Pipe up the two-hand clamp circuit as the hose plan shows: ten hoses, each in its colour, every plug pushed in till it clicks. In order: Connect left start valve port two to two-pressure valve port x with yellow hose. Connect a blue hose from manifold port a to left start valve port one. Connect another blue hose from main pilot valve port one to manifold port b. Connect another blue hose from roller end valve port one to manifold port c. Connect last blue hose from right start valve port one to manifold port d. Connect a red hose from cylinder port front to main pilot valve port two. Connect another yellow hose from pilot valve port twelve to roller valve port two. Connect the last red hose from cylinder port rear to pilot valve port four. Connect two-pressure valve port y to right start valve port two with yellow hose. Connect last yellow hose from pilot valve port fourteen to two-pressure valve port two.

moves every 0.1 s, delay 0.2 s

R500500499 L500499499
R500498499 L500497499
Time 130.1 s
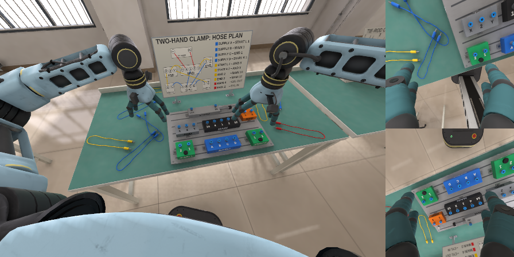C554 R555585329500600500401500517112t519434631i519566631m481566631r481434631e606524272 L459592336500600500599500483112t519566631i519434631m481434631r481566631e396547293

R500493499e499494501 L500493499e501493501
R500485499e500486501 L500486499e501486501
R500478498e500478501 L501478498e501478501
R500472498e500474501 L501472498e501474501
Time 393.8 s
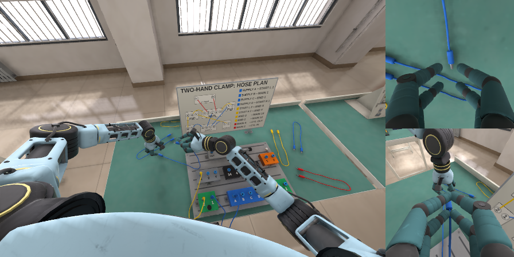C554 R489635330420550534539500592000t519498631i519506632m481507632r481493632e580611251 L444681341500600500449500414022t518519631i519481631m481481631r481519631e406578294

hold
hold
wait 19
L499507497500495500500
L498514496500490500500
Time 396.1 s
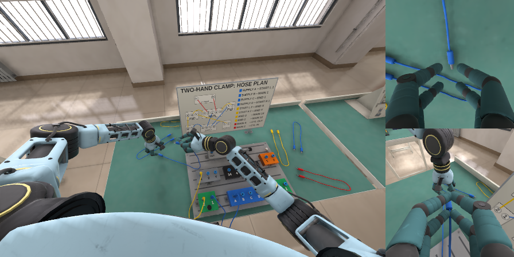C554 R489636330420550534539500592000t519498631i519506632m481507632r481493632e580611251 L444681341500600500449500414022t518519631i519481631m481481631r481519631e406578294

L499519495500489500500
L500518496500491500500
L500516497500494500500
L500513498t500495500i500505500m500504500r500495500
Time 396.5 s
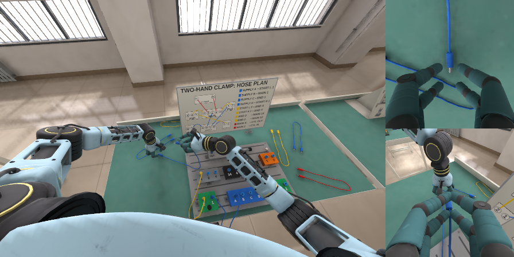C554 R489636330420550534539500592000t519498631i519506632m481507632r481493632e580611251 L443687340500600500459500409022t518519631i519481631m481481631r481519631e408582294

L500508498
Lt500495500i500505500m500504500r500495500
Lt500495500i500505500m500504500r500495500
Lt500495500i500505500m500504500r500495500
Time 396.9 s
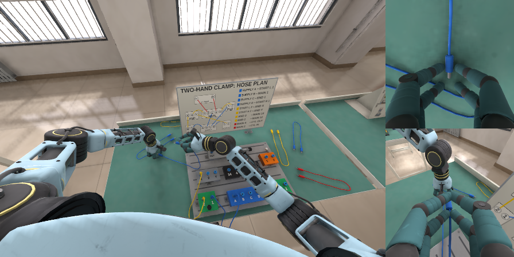C554 R489635330420550534539500592000t519498631i519506632m481507632r481493632e580611252 L443690340500600500462500408014t518514631i519484631m481485631r481515631e409584294

L501502500t500495500i500505500m500504500r500495500
Lt500501500i500500499m500504500r500495500
Lt500501500m500504500r500495500
Li500500499m500504500r500495500
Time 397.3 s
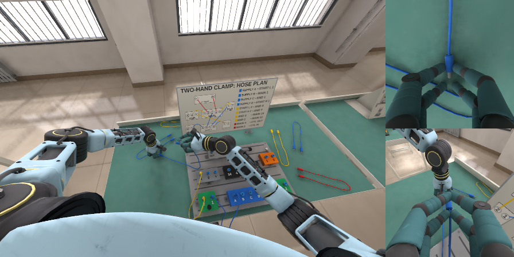C554 R489636330420550534539500592000t519498631i519506632m481507632r481493632e580611252 L443690340501600500462500408009t518512631i519486631m481489631r481510631e409584294

Lm500504500r500496500
Li500499500m500504500
Lt500497499i500504499m500504498r500496498
Lt500490496i500515494m500514493r500486493
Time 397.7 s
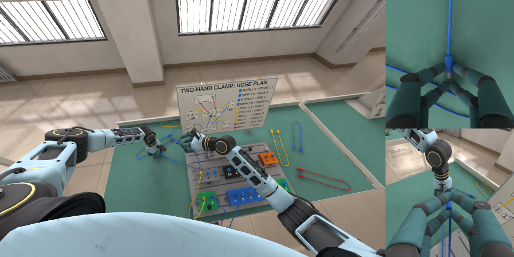C554 R489635330420550534539500592000t519498631i519506632m481507632r481493632e580611252 L443690341500600500462500408011t518513631i519485631m481492631r481506631e410584295

Lt500483492i500525488m500523486r500476486
L500500499t500482491i500527486m500526484r500474483
L500492499
L501481499
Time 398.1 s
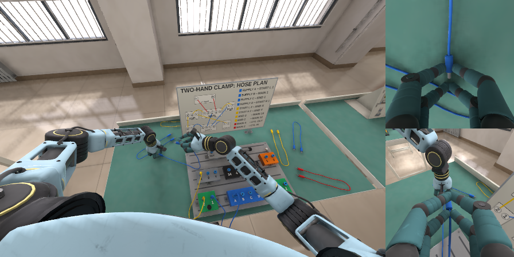C554 R489635330420550534539500592000t519498631i519506632m481507632r481493632e580611251 L443690340500600500461500408006t518510630i519488630m481494630r481504630e410584294

L502467499i500525486
R501498498 L504455498500500499500
R503492497499502497500 L506441498499499498500e478471497
R505483497497504494500 L508430499498499497500e477466496
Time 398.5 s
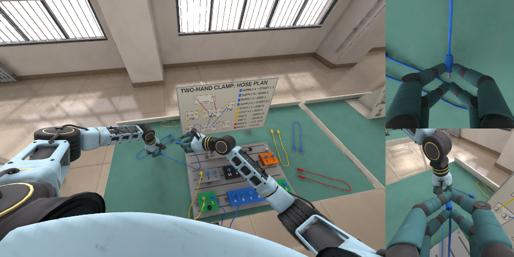C554 R489635330420550533539500592000t519498631i519506632m481507632r481493632e580611251 L444680340501600500461501408006t518510630i519488630m481494630r481504630e404578293

R509470497495508490500 L509422499498498497500
R515460497492512486500 L510419499497498496500
R528455496487519480500 L511418498497498496500
R540457495483526476500 L514418499497498495500
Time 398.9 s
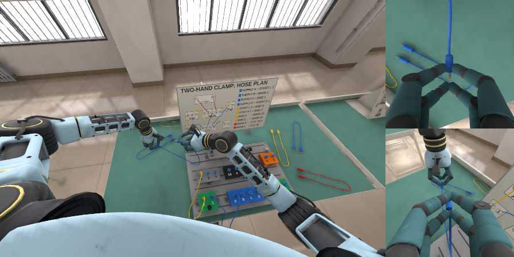C554 R492627329429560537546500589000t519498631i519506632m481507632r481493632e580610253 L447654340505600499463501407006t518510630i519488630m481494630r481504630e396567290

R551465495479531475500 L522420498496497492500
R557474494477534476500e493480534 L532425498495495489500
R562483493474534479500e499478532 L546436498493493484500
R565489493473534482500e512471531 L560450498492491479500
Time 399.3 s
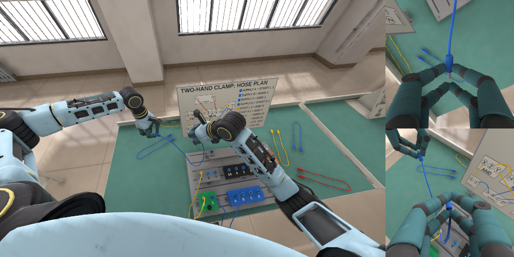C554 R509615328464585538574501567000t519498631i519506632m481507632r481493632e579605263 L454626340514599497467501405005t518510630i519488630m481494630r481504630e393559289

R570496492472535485500t500532475i500454455m500455456r500545456e528466526 L571468498492489475500
R574501491471535488500t500532474i500454454m500455455r500545455e541461519 L577482498492488471500
R576507490472535492500e547463508 L580497496493488469500e517517513
R576513489474534495500e547467497 L579507496494488467500e517523510
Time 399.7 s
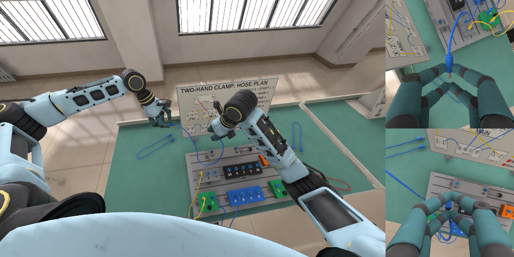C554 R537613325496599512597501524000t519498630i519506632m481505631r481494632e587595271 L481612340546588491482500402005t518510630i519488630m481494630r481504630e397560294

R573521488476531498500e545471488 L573515495496489469500
R567528488479528501500e542472484 L564519496498490472500
R555535490483523502500t500532475e534475485 L546521496499492480500
R542539492487519502500e522484488 L530520497500495487500
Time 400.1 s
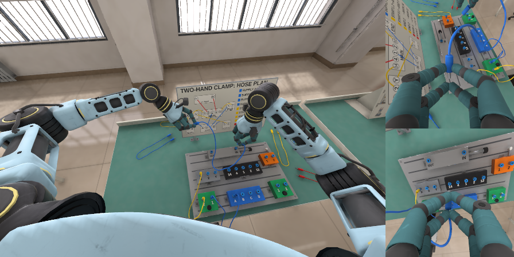C554 R559620322498599487599500490000t519498630i519506632m481505631r481494632e604584269 L504616339572569494493500400005t518510630i519488630m481494630r481504630e403568297

R530543494491513502500e509497491 L514514498
R520546496494509502500e501507493
R512548496497505501500
R507549497498503500500 L500500499500499499500
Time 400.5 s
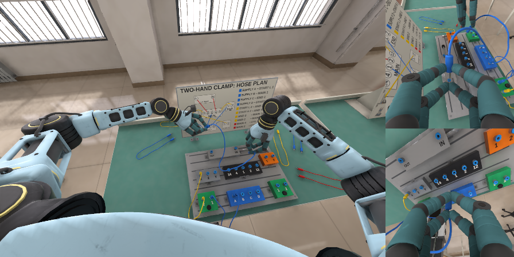C554 R572636320491596474596500471000t519498630i519506632m481505631r481494632e609581265 L512621339579561497497500400005t518510630i519488630m481494630r481504630e406574297

R505549498499502500500
R504548498499502500500
R503540498
R502530498500501500500i500454455m500456456r500545456
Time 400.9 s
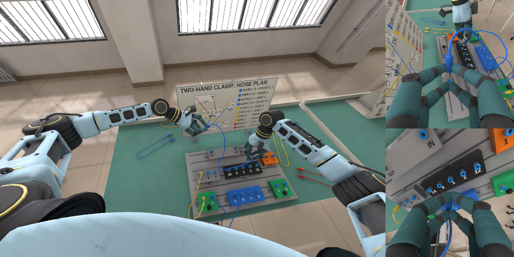C554 R574653319490595471594500467000t519498630i519506632m481505631r481494632e606586264 L512621339580560498498500400005t518510630i519488630m481494630r481504630e406574297

R500517498t500529479i500457462m500458463r500542463
Rt500526483i500460468m500462469r500539469
Rt500524485i500463472m500464473r500536473
R500499499t500520487i500467477m500469478r500532478
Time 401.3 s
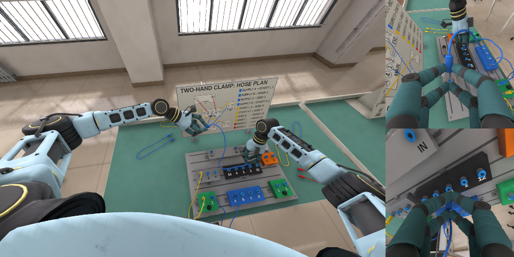C554 R575662319489595470594500466000t519498631i519507632m481505632r481494632e603589264 L512621339580560498498500400005t518510630i519488630m481494630r481504630e406574297

Rt500517491i500472483m500474484r500527484
Rt500513493i500478488m500479488r500521488
Rt500510496i500484492m500485493r500515492
R499499499t500507497i500488495m500489495r500511495
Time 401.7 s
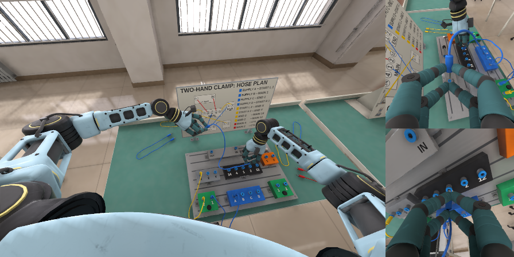C554 R575661319489595471594500466000t519497631i519507632m481505632r481494632e603589264 L512621339580560498498500400005t518510630i519488630m481494630r481504630e406574297

hold
R499499500
Rt500509496i500486493m500488494r500514493
Ri500485493m500486494r500515493
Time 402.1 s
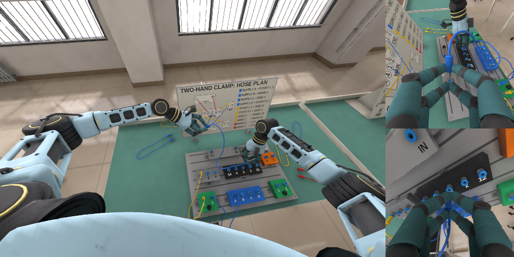C554 R575661319489595471594500466000t519496632i519508633m481506632r481493633e603589264 L512621339580560498498500400005t518510630i519488630m481494630r481504630e406574297

Rt500510495i500483492m500485493r500516492
Rt500511495i500482491m500484492r500517491
Rt500512494i500481490m500483491r500519490
Ri500480490m500481490r500520490
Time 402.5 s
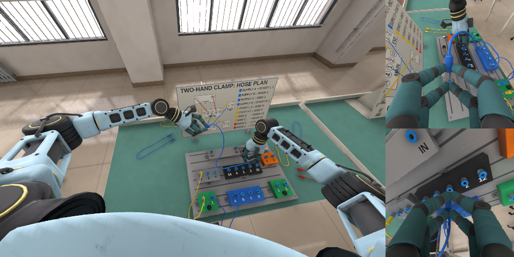C554 R575661319489595471594500466000t519497632i519507633m481505632r481493632e603589265 L512621339580560498498500400005t518510630i519488630m481494630r481504630e406574297

Rt500513493i500478488m500480489r500521488
Rt500514493i500477488m500479489r500522488
Rt500515493i500476487m500478488r500523487
Rt500515492i500475486m500477487r500525486
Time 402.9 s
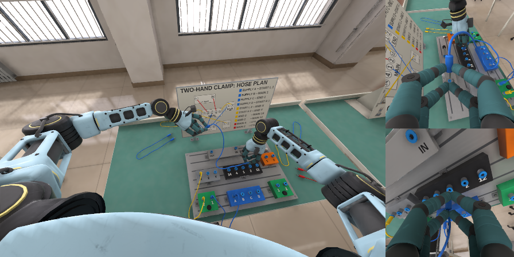C554 R575661319489595471594500466000t519497631i519507633m481505632r481493632e603589265 L512621339580560498498500400005t518510630i519488630m481494630r481504630e406574297

Rt500516491i500474485m500476486r500526485
Rt500517491i500473484m500475485r500527484
Rt500517490i500472483m500474484r500528483
Rt500518490i500471482m500473483r500529482
Rt500519489i500470481m500472482r500530481
Rt500519488i500468479m500471480r500531480
Rt500520488m500470480r500532479
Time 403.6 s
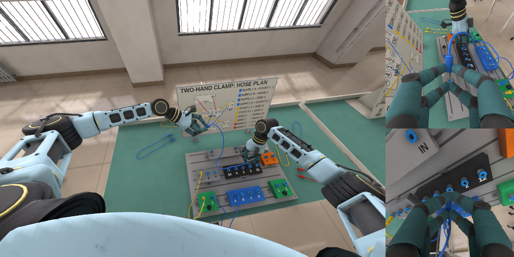C554 R575661319489595471594500466000t519498631i519507633m481505632r481493632e603589265 L512621339580560498498500400005t518510630i519488630m481494630r481504630e406574297

Rt500521487i500467477m500469478r500533478 Lt500484492i500526485
Ri500466476m500468477r500534476
Rt500522486i500465475m500467476
Rt500522485i500464474m500466475r500535474
Rt500523485i500463473m500465474r500536473
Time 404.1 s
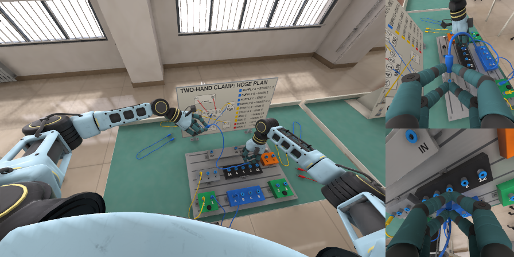C554 R575661319489595471594500466000t519498631i519507633m481505632r481493632e603589265 L512621339580560498498500400005t518510630i519488630m481494630r481504630e406574297

Rt500524484i500462471m500464473r500537472
Rt500524484i500461470m500464472r500538471
Rt500525483i500460469m500463471r500539470
R500500498499500500500i500460468m500462470r500539469
R500503498495500502500t500526482i500459467m500461469r500540468
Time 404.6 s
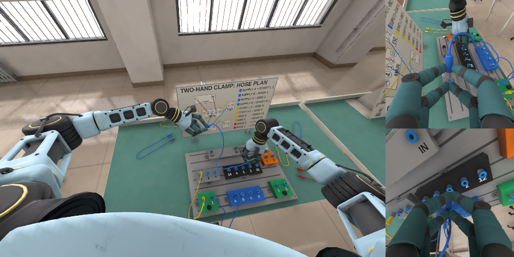C554 R575661319489595471594500466000t519498631i519507633m481505632r481493632e603589265 L512621339580560498498500400005t518510630i519488630m481494630r481504630e406574297

R499506497490500504500t500526481i500458465m500461467r500541466
R499508497486500506500t500527480i500457464m500460466r500542465
R499508497486500505500i500457463m500460465r500542464
R499505498491500503500t500528479i500456461m500459463r500543462
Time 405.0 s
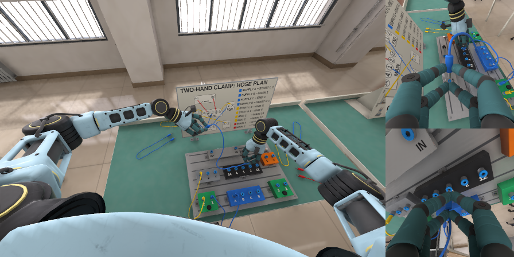C554 R575663319486591461594500466000t519499630i519507633m481504631r481493632e598589269 L512621339580560498498500400005t518510630i519488630m481494630r481504630e406574297

R499501498496500501500i500455460m500458462r500543461
Rt500529478i500455459m500458461r500544460
Rt500529477i500454458m500457460r500544459
Rt500530477i500454457m500457459r500545458
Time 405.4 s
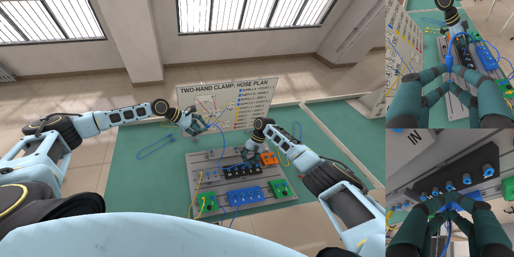C554 R575665318483587453594500466000t519499630i519507633m481504631r481494632e594589272 L513621339580560498498500400005t518510630i519488630m481494630r481504630e406574297

Rt500530476i500453455m500456457r500545456
Rt500531475i500453454m500456456r500546455
Ri500453453
hold
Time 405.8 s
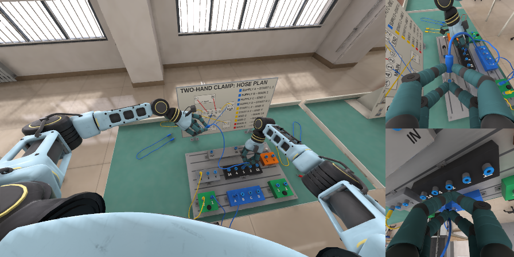C554 R574665318483587453594500466000t519499630i519507633m481504631r481494632e594589272 L512621339580560498498500400005t518510630i519488630m481494630r481504630e406574297

hold
hold
hold
hold
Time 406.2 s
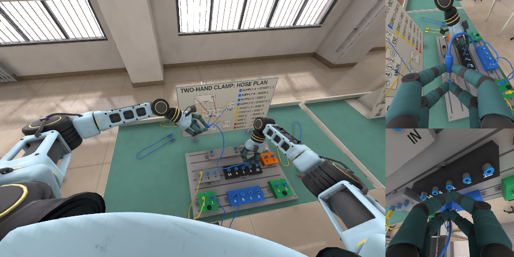C554 R574664318483587453594500466000t519499630i519507633m481504631r481494632e594589272 L512621339580560498498500400005t518510630i519488630m481494630r481504630e406574297

hold
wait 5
R500503498
R500506497m500456456
R500507497
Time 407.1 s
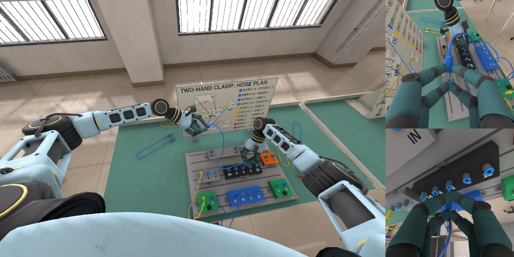C554 R575665318483587453594500466000t519499630i519507633m481504631r481494632e593589272 L512621339580560498498500400005t518510630i519488630m481494630r481504630e406574297

R500506498
R500505499
R501504500
hold
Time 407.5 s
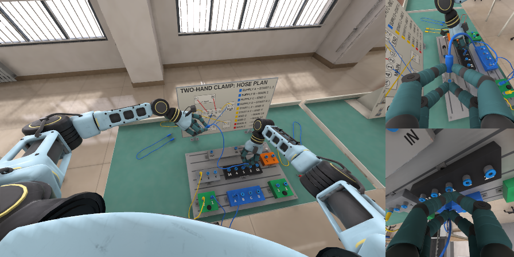C554 R575667318483587453594500466000t519499630i519507633m481504631r481494632e592590273 L512621339580560498498500400005t518510630i519488630m481494630r481504630e406574297

hold
Rt500529477i500454457m500457459r500545458
Rt500527480i500457463m500460465r500542464
Rt500524484i500460469m500464471r500538470
